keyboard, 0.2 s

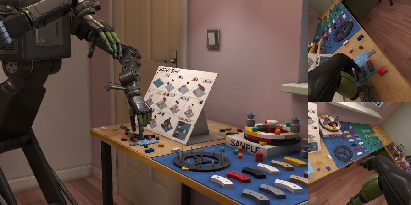R -167 70 1323, 0 100 0, 88 0 -47, 96, tips 15 -12 123, 21 106 124, 4 106 125, -13 107 122, -28 104 102. L -69 381 1532, -2 100 5, -53 -5 84, 23, tips 15 -21 124, 15 -74 126, 7 -43 75, -10 -40 66, -21 -39 59. Base. Camera 416, 0 17 98, 100 1 0

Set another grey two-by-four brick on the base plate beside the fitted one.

R> a1 L> r1 x1
